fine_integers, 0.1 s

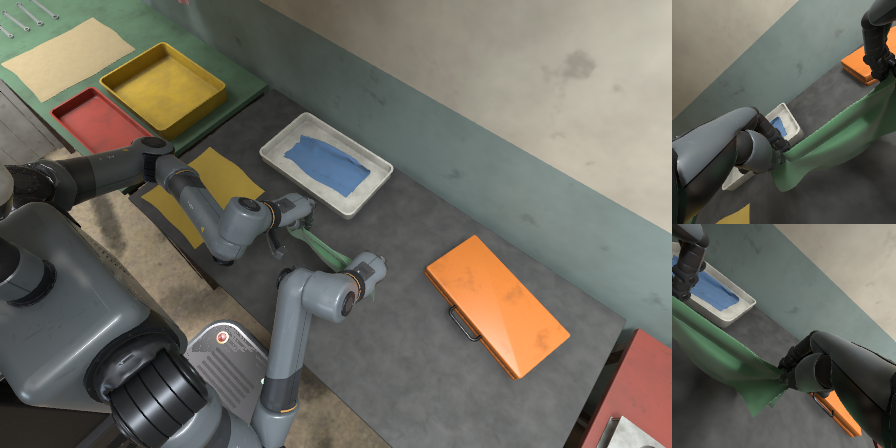R 463 -270 166, 10 0 -100, 100 0 10, 0, tips 14 54 121, 25 63 126, 6 70 122, -14 43 56. L 464 -81 169, 11 0 -99, -99 0 -11, 0, tips 9 -52 120, 24 -53 126, 6 -70 122, -14 -43 56. Base. Camera 194 -430 977, 36 32 -88, 67 -74 0
46269,-26970,16641,21757,21701,1111,0,1422,5432,12066,2491,6286,12568,560,7019,12247,-1354,4258,5617,46431,-8073,16943,-21719,21617,-1236,0,947,-5239,11984,2397,-5286,12561,560,-7039,12173,-1355,-4272,5634,0,0,0

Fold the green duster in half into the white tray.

46851,-24718,16638,21688,21645,1185,0,2112,7655,10852,2298,4243,11830,560,6461,12067,-1343,4262,5609,46989,-5795,17038,-21735,21590,-1194,0,2065,-7640,10664,2209,-3023,11502,560,-6971,12145,-1342,-4260,5651,-4,0,-5
